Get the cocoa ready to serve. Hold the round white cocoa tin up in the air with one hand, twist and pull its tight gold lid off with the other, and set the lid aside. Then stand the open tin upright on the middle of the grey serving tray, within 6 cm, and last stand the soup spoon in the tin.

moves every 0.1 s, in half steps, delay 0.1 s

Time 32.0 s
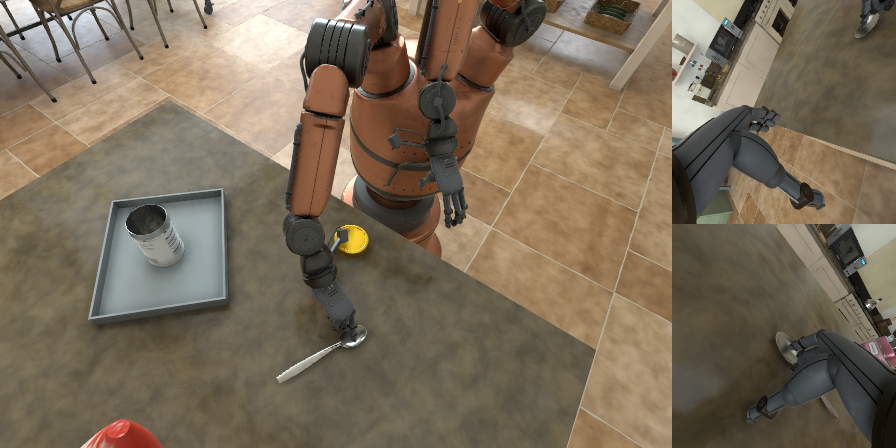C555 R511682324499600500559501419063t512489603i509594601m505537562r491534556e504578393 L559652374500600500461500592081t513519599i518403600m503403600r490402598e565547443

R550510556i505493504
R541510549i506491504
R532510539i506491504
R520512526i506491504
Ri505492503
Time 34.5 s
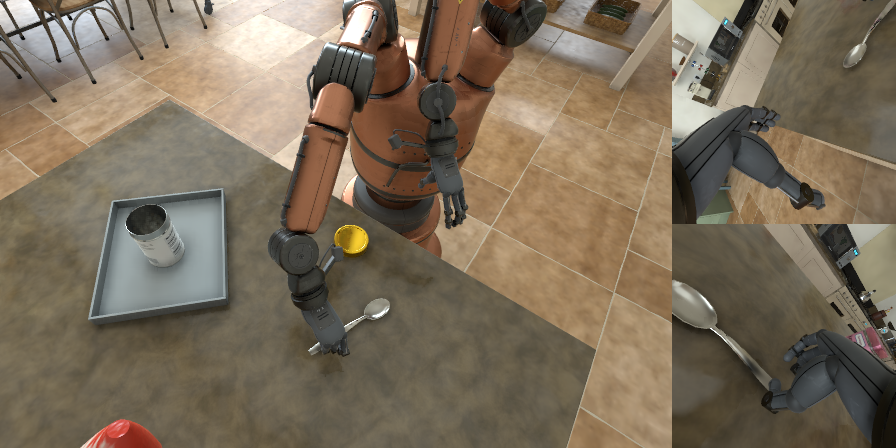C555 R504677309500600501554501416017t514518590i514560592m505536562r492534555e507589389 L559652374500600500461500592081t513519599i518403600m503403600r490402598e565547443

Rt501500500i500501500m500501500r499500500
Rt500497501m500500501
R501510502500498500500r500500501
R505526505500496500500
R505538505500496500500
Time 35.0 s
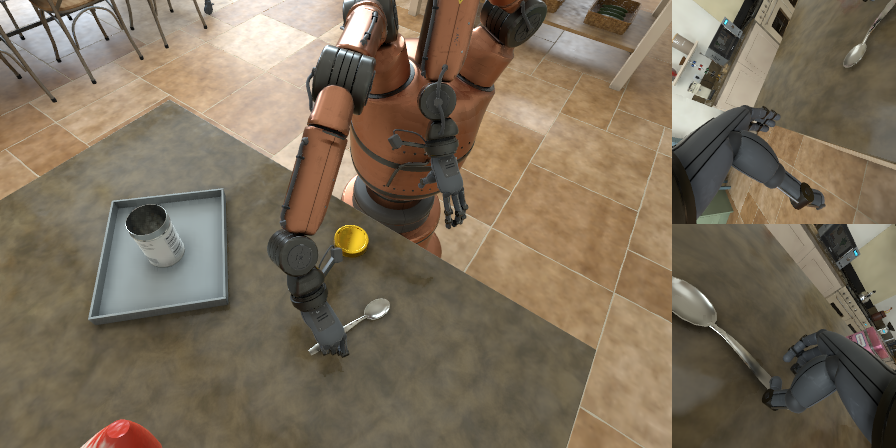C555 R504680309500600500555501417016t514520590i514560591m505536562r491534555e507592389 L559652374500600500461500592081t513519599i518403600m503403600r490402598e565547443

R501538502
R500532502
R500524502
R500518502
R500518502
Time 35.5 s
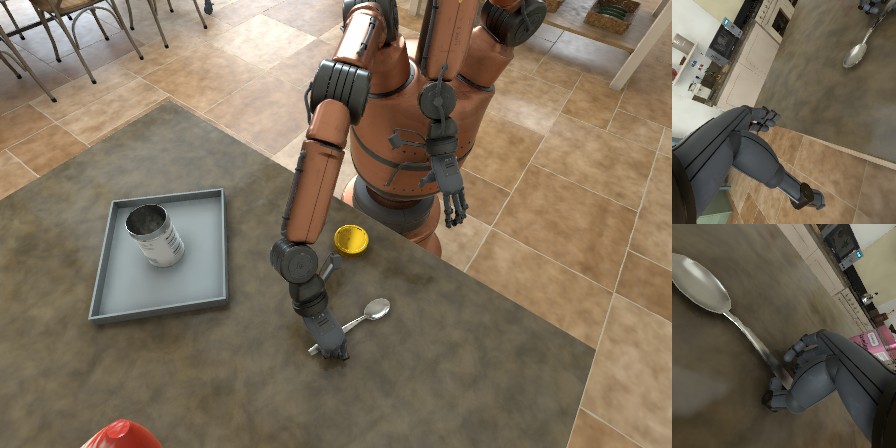C555 R504686310500600499556500417016t514519590i514559590m505536562r492534555e506597389 L559652375500600500461500592081t513519599i518403600m503403600r490402598e565547443

hold
Rt500499502i499501502
Rt500500502
R500512502t500504502i500497502
R500504502t500504501i500496501
R500502502
R501502502500498500500t501503500i501495500
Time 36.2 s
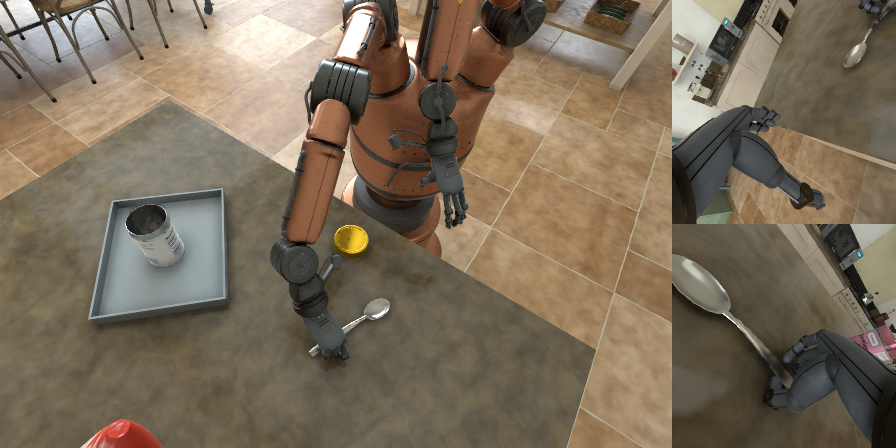C555 R504685309500600500556500417012t514522591i514557591m505536562r492534555e506596389 L559652374500600500461500592081t513519599i518403600m503403600r490402598e565547443

Ri501496501
Rt500497500i500496501
Ri500496500
R500502502i500495500
Ri501495500
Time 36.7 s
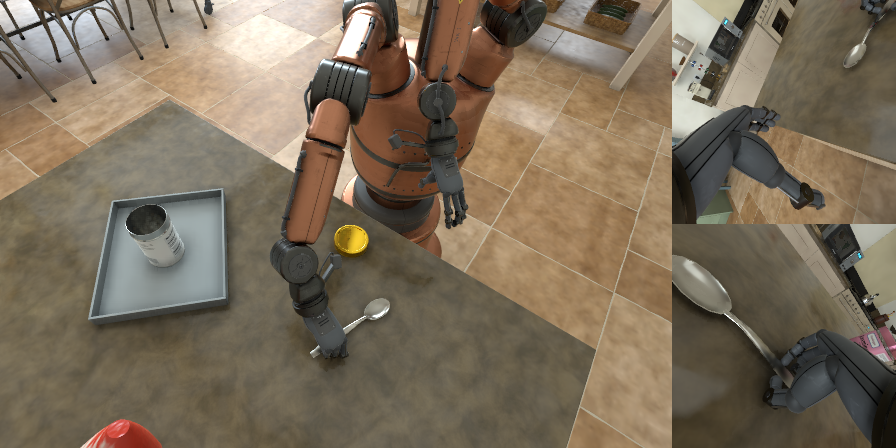C555 R505685310500600500557500418010t514521590i515551591m505536562r492534555e506596389 L559652374500600500461500592081t513519599i518403600m503403600r490402598e565547443

hold
Ri500496500
Ri500496500
Ri499500500
R500498502t501506499i501497498m500500499r500500499
R500490502t501511497i502493496m500500497r500500497
R500478500t501513496i502490494e509484498
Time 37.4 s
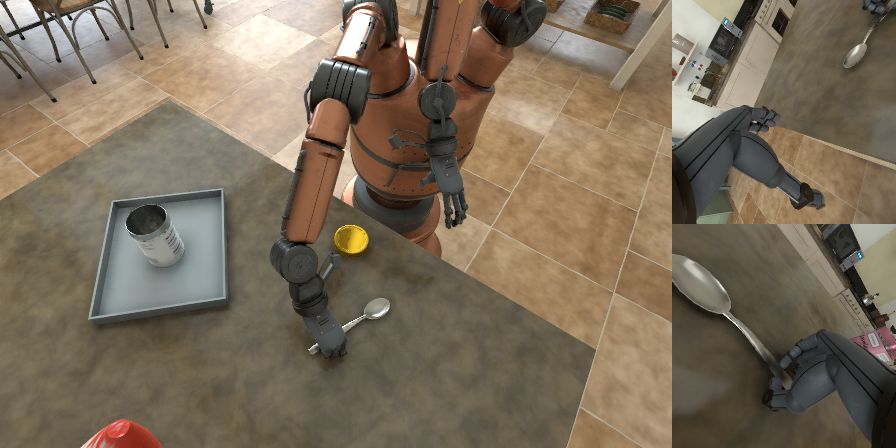C555 R504685310500600500557500418008t514520590i516546591m505536562r492534555e506596389 L559652374500600500461500592081t513519599i518403600m503403600r490402598e565547443

R500472500t501510496m500500497
R502456500t501511495i501487493m500500497r500500498
R500432500r500500498
R498408500m500500497r500500498
R491396502500500502500r500500498
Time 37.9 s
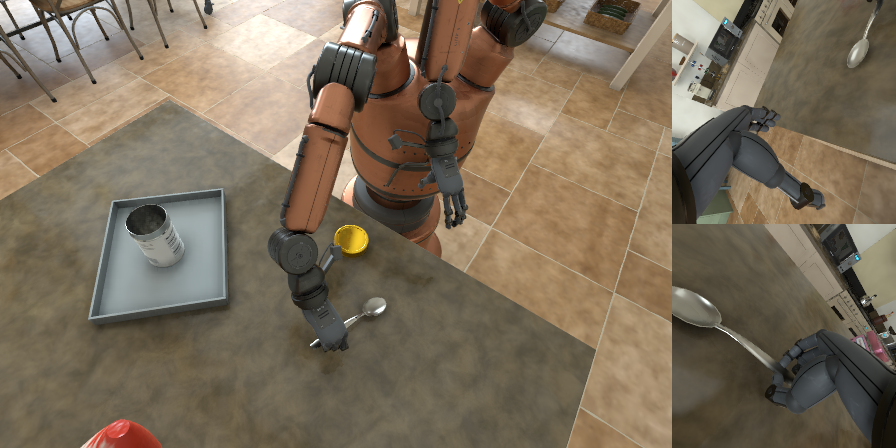C555 R504673310500600500557500418004t514525591i515547592m505536557r492534551e508584390 L559653374500600500461500592081t513519599i518403600m503403600r490402598e565547443

R475394502495498505500
R454400501492494506500m500500498r500501498
R436412501489492510500
R422422499486490513500e475472519
R414430499484490515500i503486491m500501498r500501498e471482518
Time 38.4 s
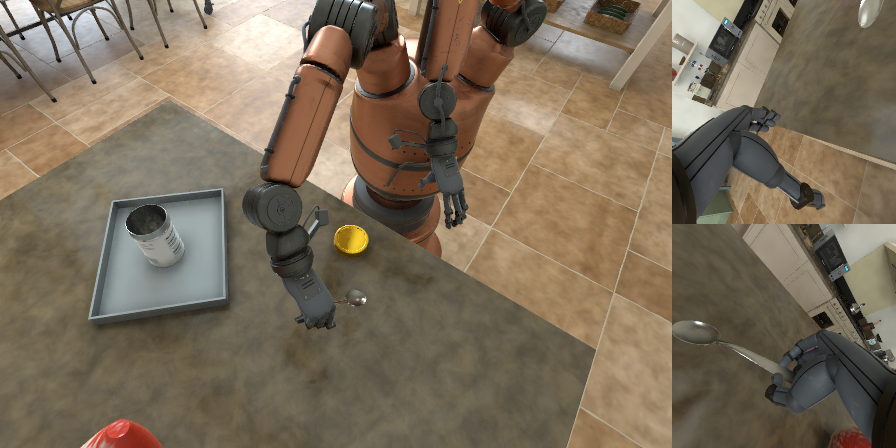C555 R493647309493599492560498420004t514525591i515547593m505536554r492535549e504570396 L559652374500600500461500592081t513519599i518403600m503403600r490402598e565547443

R412434499482490514500
R409436502482490514500
R408436504482490514500
R409440511482488516500
R406442520481488518500
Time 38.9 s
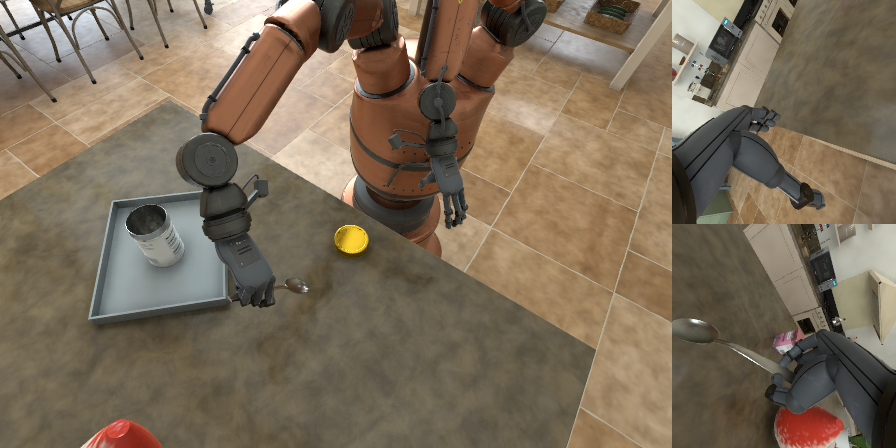C555 R468629309482595475568494427004t514525591i516547592m505537553r491536547e493568402 L559652374500600500461500592081t513519599i518403600m503403600r490402598e565547443

R406448531479488518500
R406454539479488520500
R410462550479486520500
R410466556477486519500e461480542
R411472563477486519500
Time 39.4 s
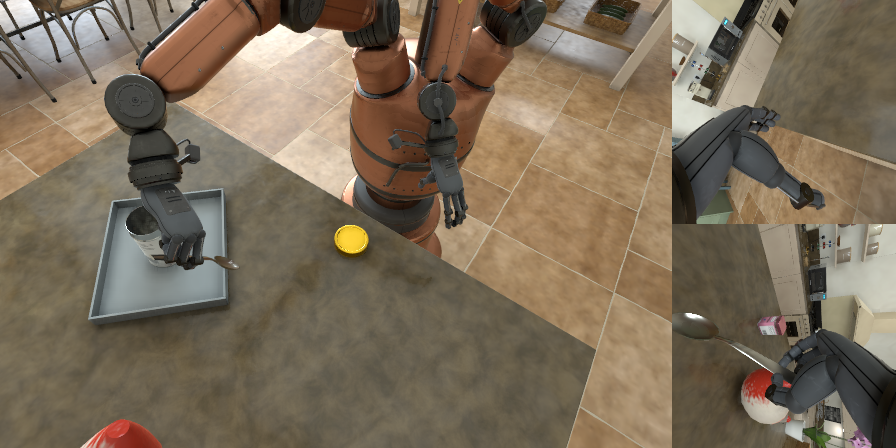C555 R445617317471586457577494436004t514525591i516547592m505537553r491536547e483564409 L559652374500600500461500592081t513519599i518403600m503403600r490402598e565547443

R413478567477486519500
R416482574477486519500
R419486579478486521500
R423490580478486521500
R427492579479486520500
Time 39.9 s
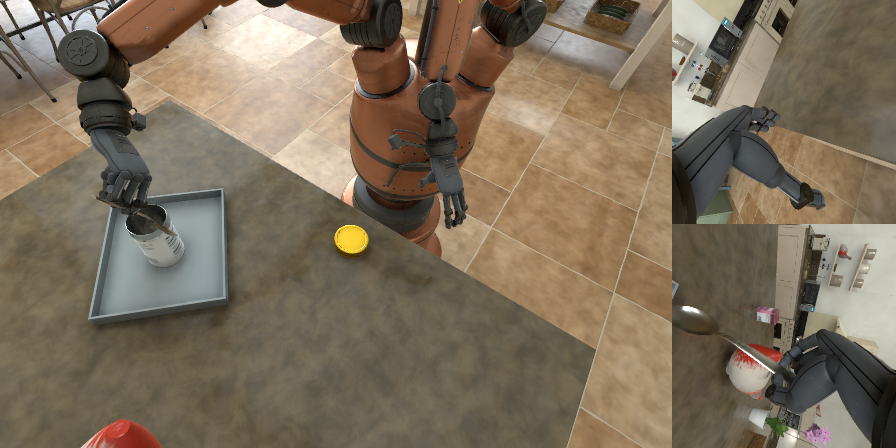C555 R422611335464568436585496448004t514525591i516547592m505537553r491536547e472561422 L559652374500600500461500592081t513519599i518403600m503403600r490402598e565547443

R441496566484490515500
R463498542489494510500
R479502528492496506500e470508538
R486498517495496505500e469508544
Re483506527
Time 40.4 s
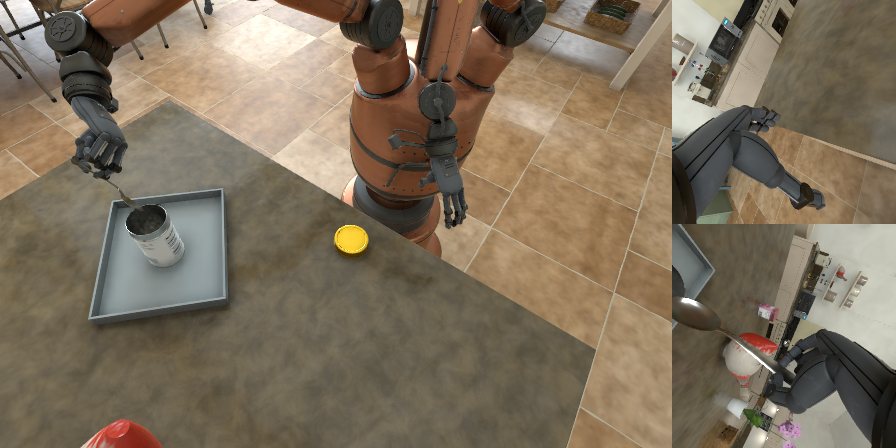C555 R408610349463554424590500456004t514525591i516547592m505537553r491536547e463563432 L559653374500600500461500592081t513519599i518403600m503403600r490402598e565547443

R500498502t500509496r500501500
hold
hold
R500498502
R500502502
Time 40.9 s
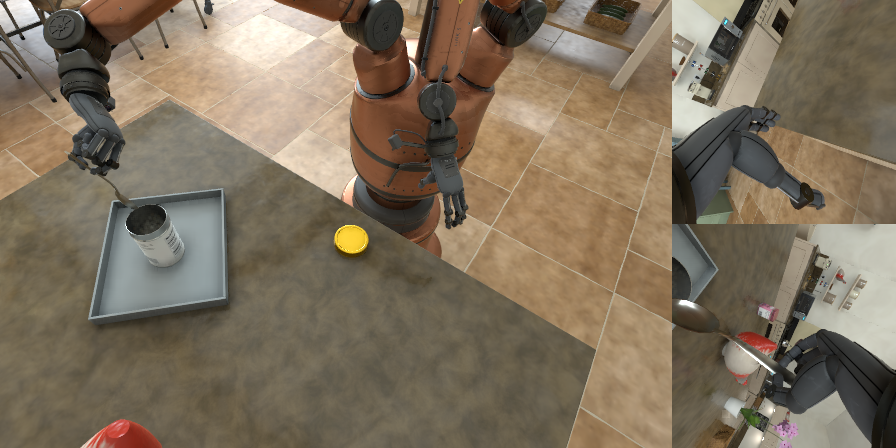C555 R407610350463553423590500457004t514525591i516547592m505537553r491536547e461564435 L559652374500600500461500592081t513519599i518403600m503403600r490402598e565547443

R509516496e490502516
R517534490e480510530
R514550493e471524536
R507564496e467540533
R501568496e467552527
